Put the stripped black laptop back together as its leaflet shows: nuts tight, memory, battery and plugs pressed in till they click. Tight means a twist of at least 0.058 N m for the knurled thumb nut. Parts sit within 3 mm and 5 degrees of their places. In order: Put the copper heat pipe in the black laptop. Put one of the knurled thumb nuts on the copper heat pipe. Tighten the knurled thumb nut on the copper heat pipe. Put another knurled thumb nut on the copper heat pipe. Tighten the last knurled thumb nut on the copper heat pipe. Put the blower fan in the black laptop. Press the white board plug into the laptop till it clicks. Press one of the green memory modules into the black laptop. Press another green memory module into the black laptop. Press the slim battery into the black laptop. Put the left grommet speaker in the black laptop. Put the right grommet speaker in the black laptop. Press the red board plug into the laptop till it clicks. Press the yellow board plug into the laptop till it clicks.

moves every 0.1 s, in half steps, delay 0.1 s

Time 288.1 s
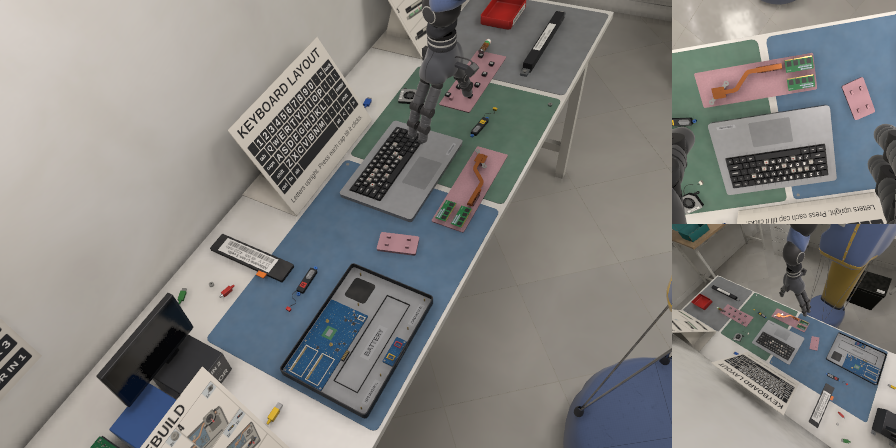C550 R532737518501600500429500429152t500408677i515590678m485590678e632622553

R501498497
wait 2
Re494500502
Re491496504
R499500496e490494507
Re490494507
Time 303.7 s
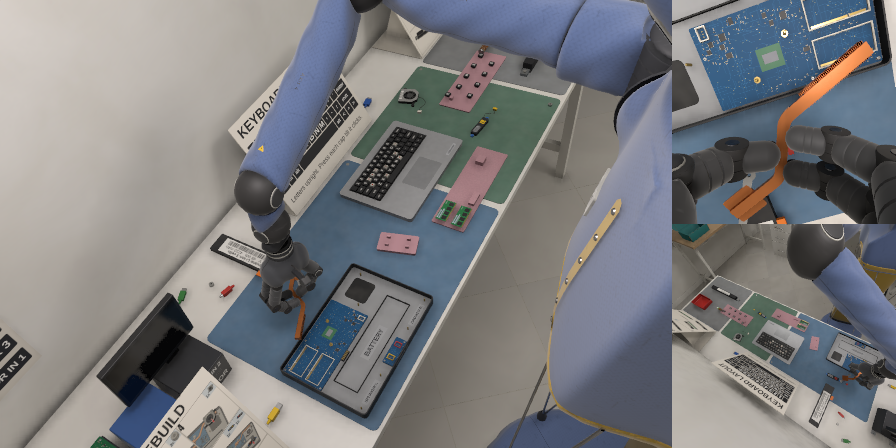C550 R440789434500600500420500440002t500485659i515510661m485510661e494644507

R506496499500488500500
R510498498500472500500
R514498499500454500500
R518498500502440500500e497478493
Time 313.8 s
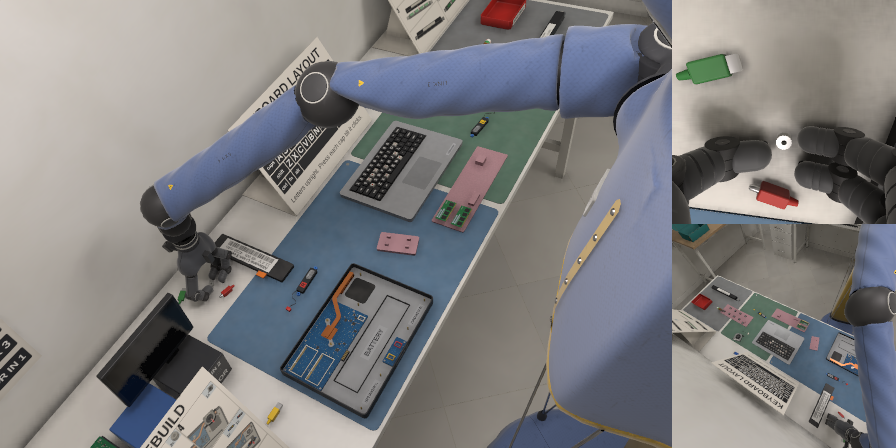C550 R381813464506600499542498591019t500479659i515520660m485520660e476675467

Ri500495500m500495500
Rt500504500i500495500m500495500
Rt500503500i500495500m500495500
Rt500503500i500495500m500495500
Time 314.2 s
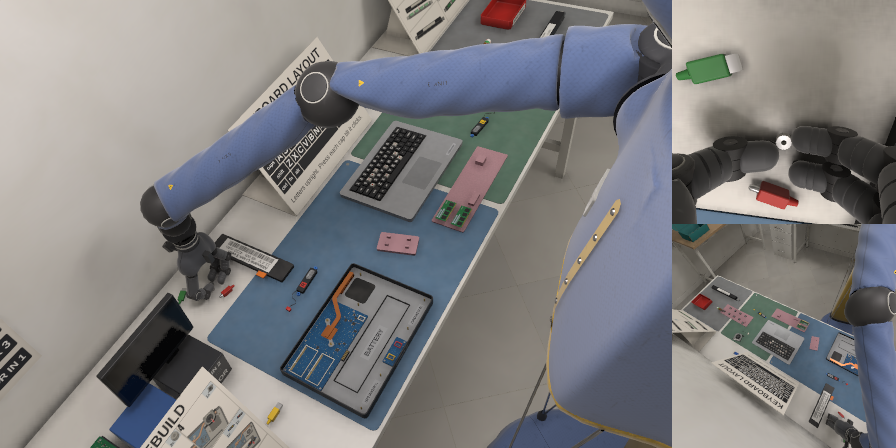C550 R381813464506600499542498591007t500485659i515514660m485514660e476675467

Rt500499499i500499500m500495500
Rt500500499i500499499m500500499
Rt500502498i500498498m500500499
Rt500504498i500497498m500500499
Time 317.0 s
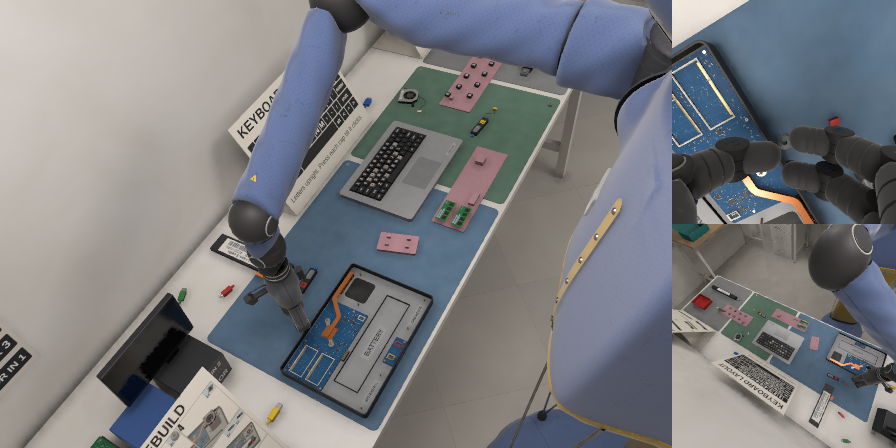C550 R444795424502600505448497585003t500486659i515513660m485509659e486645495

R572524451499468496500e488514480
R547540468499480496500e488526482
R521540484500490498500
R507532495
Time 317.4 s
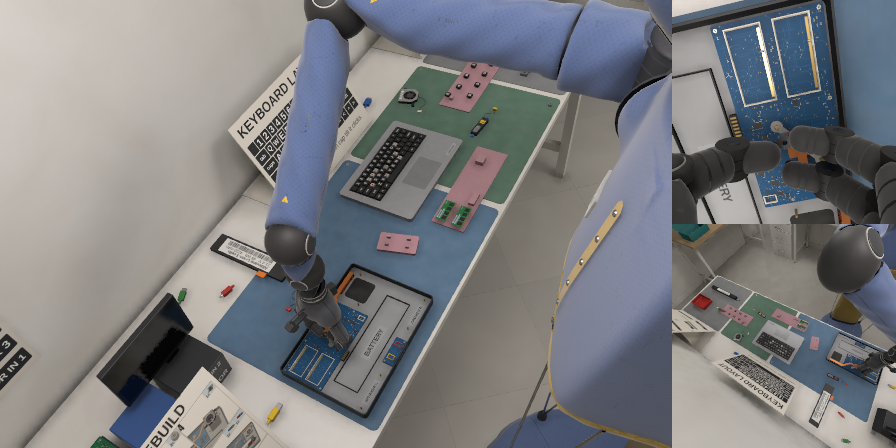C550 R458802415503600505431498572003t500486659i515513660m485509659e484648490

R504518497
hold
R500496498
hold
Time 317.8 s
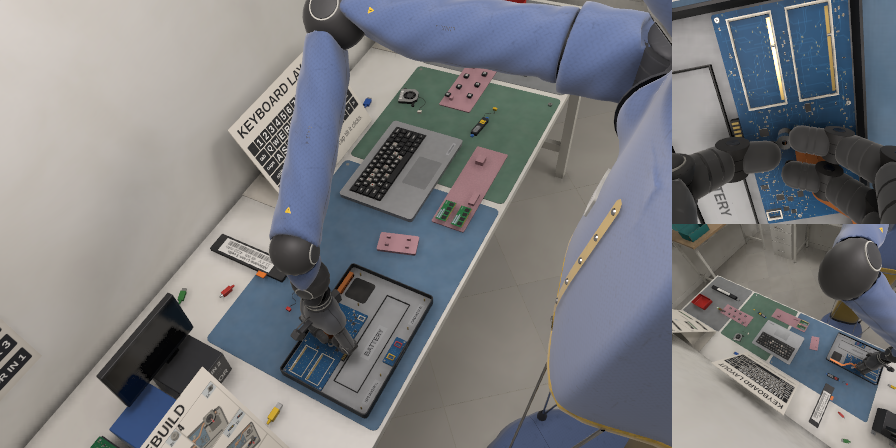C550 R458805415503600505431498572003t500486659i515513660m485509659e483651490

hold
hold
R500498498
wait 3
R500500498
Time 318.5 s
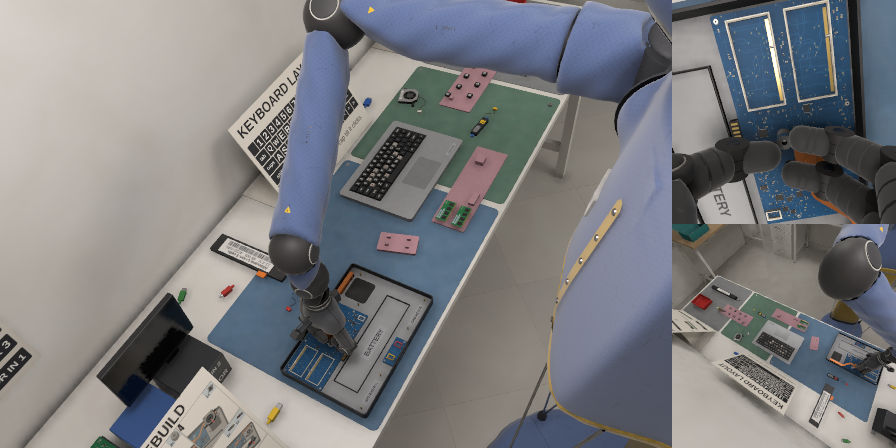C550 R458805415503600505431498572003t500486659i515513660m485509659e483651490

R500502498
R502506498t500502499i500495498
R502506498
R502504498
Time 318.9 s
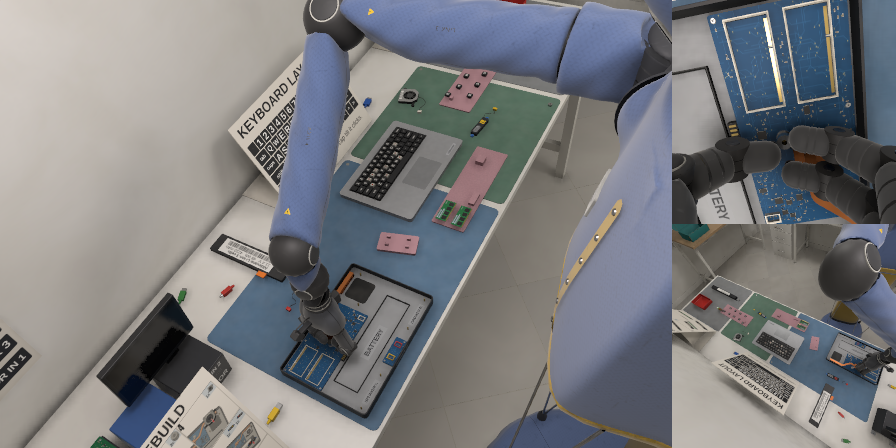C550 R458807415503600505431498572003t500486659i515513660m485509659e483652490

R502502498
hold
hold
R502502498500524500500
R503502495500550500500
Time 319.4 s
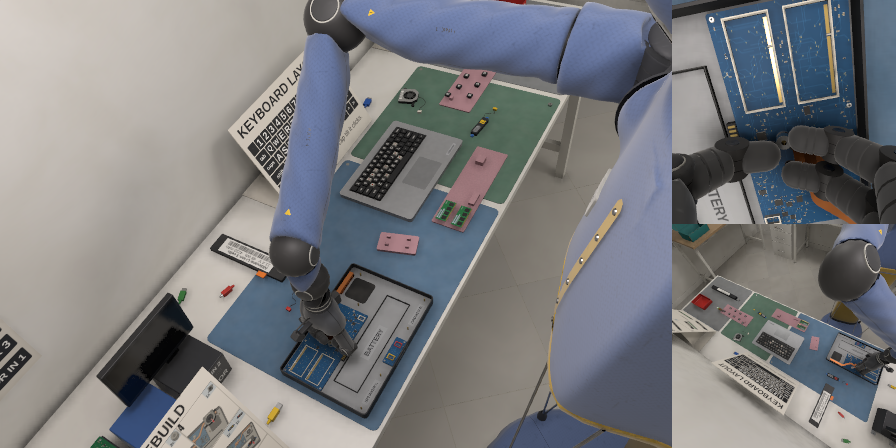C550 R458807415503600505436498577003t500485659i515512660m485509659e484653491

R503500495500574500500
R503500493500592500500
R503500493500602500500e520544529
R500500492500604500500
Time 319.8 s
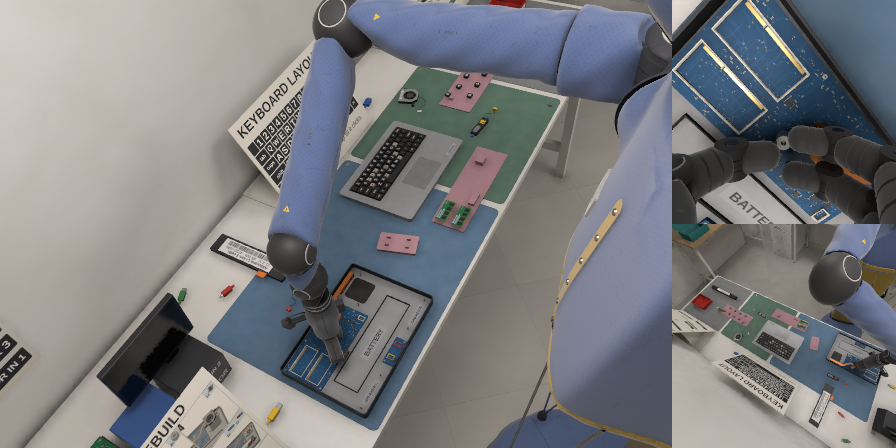C550 R459807414505600502496498600003t500485659i515512660m485509659e487661496

R498500492500604500500
R498500492500602500500
R499500494500602500500e523544526
R497500494498598500500
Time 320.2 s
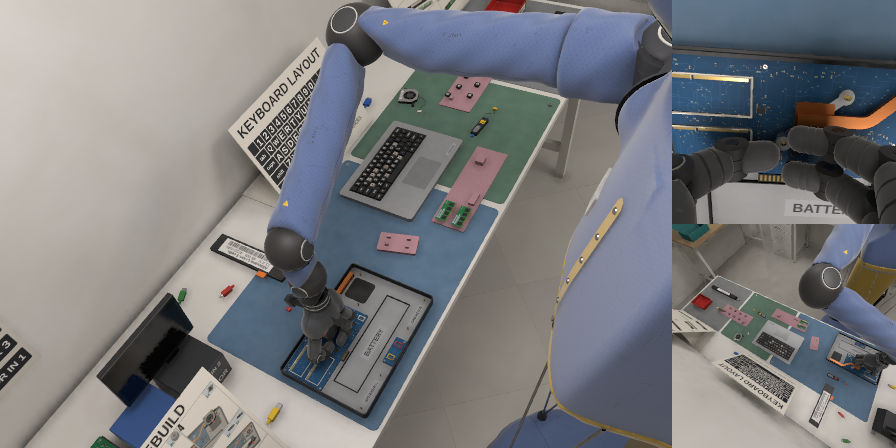C550 R458807412505600498568498573003t500485659i515512660m485509659e492671502

R495500495498596500500e523538522
R495500497500598500500
R495500497500598500500
R496500499500596500500
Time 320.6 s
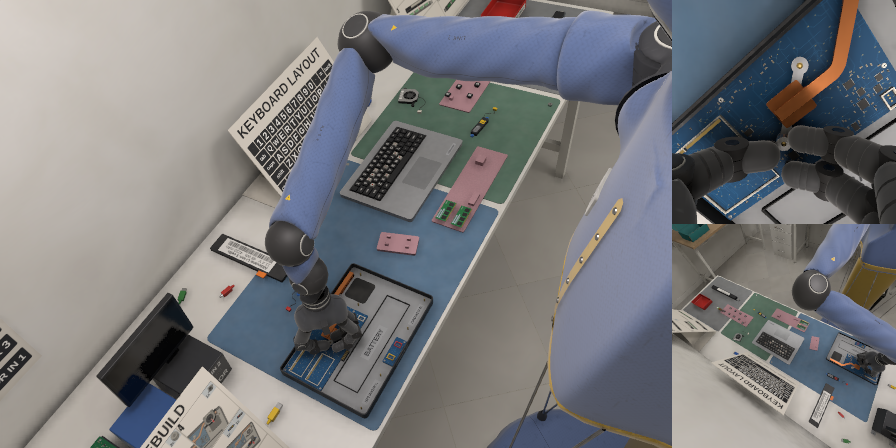C550 R457807411502600495600498507003t500485659i515512660m485509659e496679506

R496500499500596500500e519532515
R494500501498596500500
R494500501498598500500
R496500503500596500500
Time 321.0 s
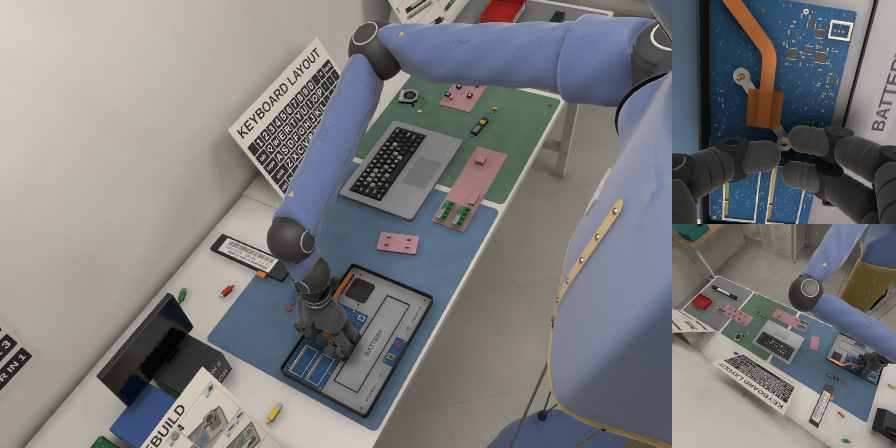C550 R456807412498600494584498445003t500486659i515513660m485509659e500684508

R496500503500594500500e511526502
R496500503500592500500
R499500504500592500500
R499500504500592500500
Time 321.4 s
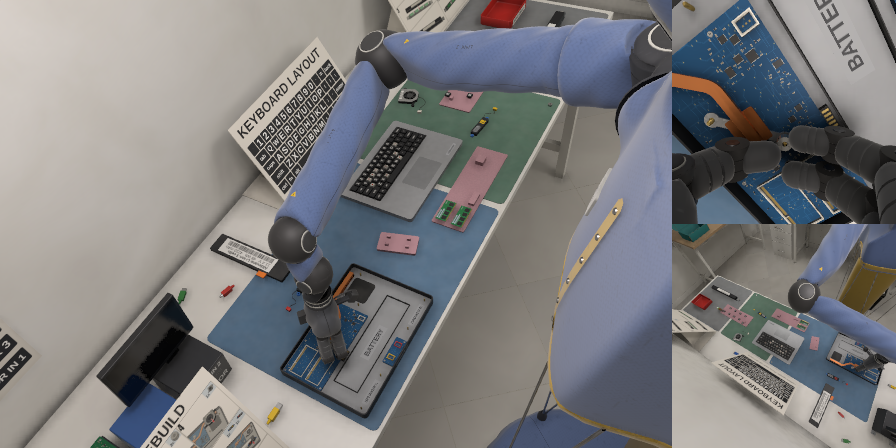C550 R455807413496600497526498404003t500486659i515513661m485509659e502690509

R499500504500592500500e505522495
R501500504500592500500
R501500504500594500500
R503500504500592500500
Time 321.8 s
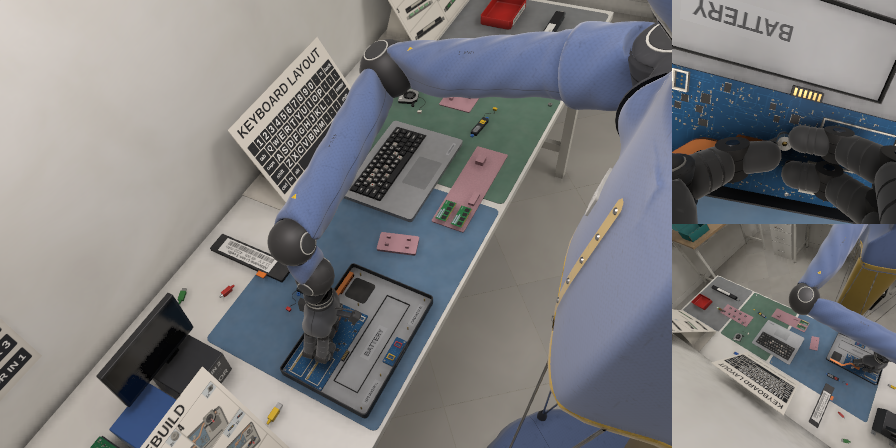C550 R455807414495600500457498410003t500486659i515513661m485509659e504696508

R503500504500588500500e498512492
R505498503500584500500e487480494
R504498501502584500500e484478493
R504498501502582500500
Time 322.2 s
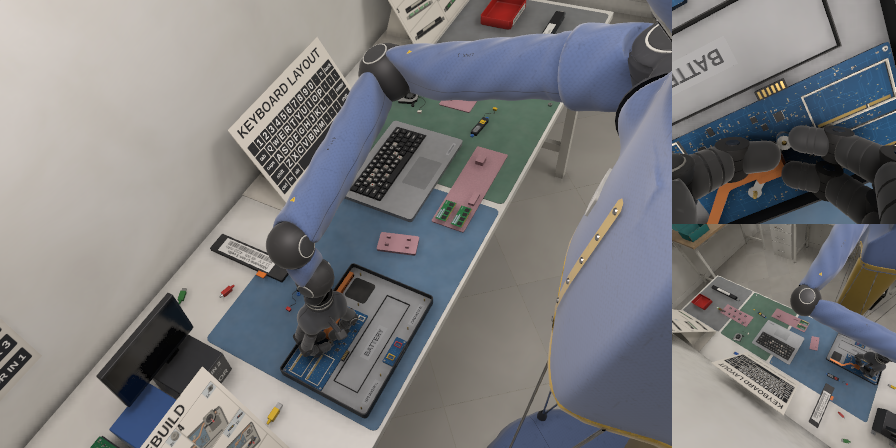C550 R456807415496600504410498457003t500486659i515513660m485509659e503697507

R506498501500584500500e489484494
R506500499500576500500e479458496
R506498499500564500500e476448494
R504498497500542500500e483460495
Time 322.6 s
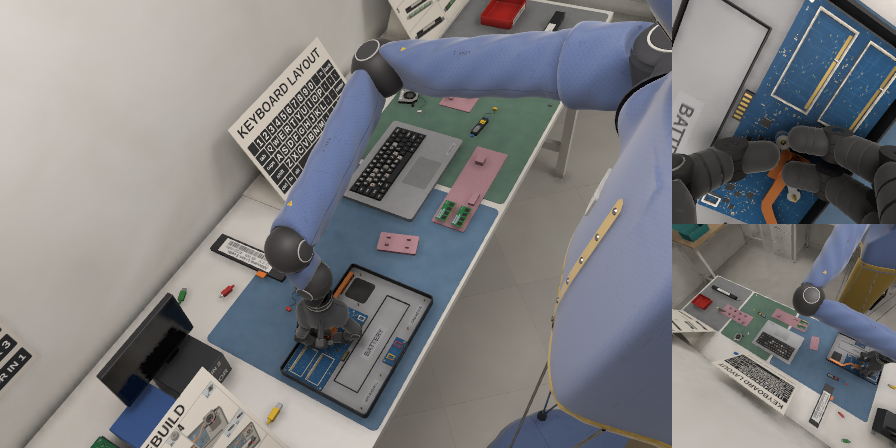C550 R457807415499600506401498516003t500485659i515512660m485509659e500692505

R502498498500516500500
hold
hold
Rt500502499i500497498
Rt500501500i500499500
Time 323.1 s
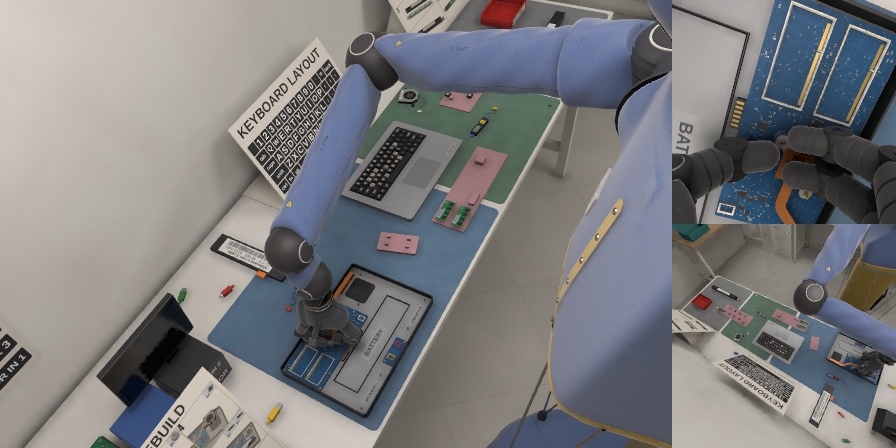C550 R457807415499600506404498528003t500485659i515512660m485509659e498687504

Rt500499500i500501500m500501500
Rt500497500i500503500m500503500
Rt500496500i500504500m500504500
Rt500497500i500504500m500505500
Rm500505501
Rt500500499
